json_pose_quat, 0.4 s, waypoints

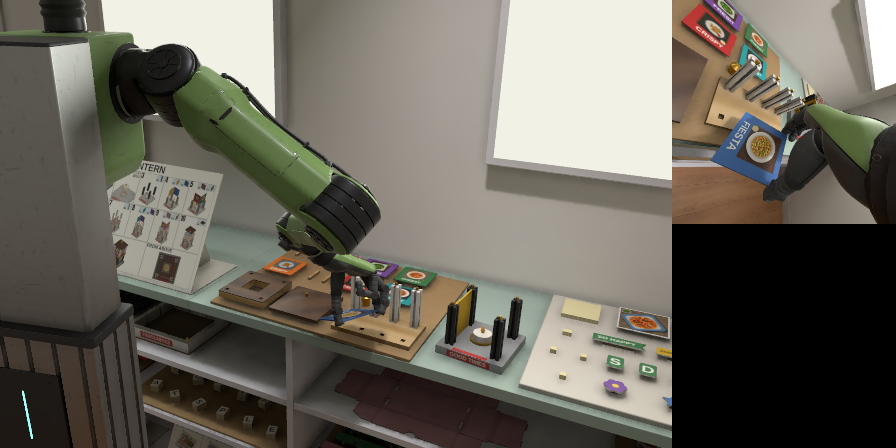R 228 -444 95, -27 -25 -93, 70 -71 -1, 81, tips 15 -2 125, 24 95 125, 6 93 126, -10 42 59. Base. Camera -830 -626 685, 91 20 -35, 22 -98 1
{"arm": {"position": [0.228, -0.444, 0.095], "rotation": [0.066, 0.909, 0.373, -0.174], "gripper": 0.081, "thumb": [0.015, -0.002, 0.125], "index": [0.024, 0.095, 0.125], "middle": [0.006, 0.093, 0.126], "ring": [-0.010, 0.042, 0.059]}, "base": [0.000, 0.000, 0.000]}

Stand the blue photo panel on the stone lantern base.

{"arm": {"position": [0.195, -0.551, 0.111], "rotation": [0.132, 0.926, 0.160, -0.316], "gripper": 0.067, "thumb": [0.016, 0.004, 0.126], "index": [0.023, 0.090, 0.126]}, "base": [0.000, 0.000, -0.001]}
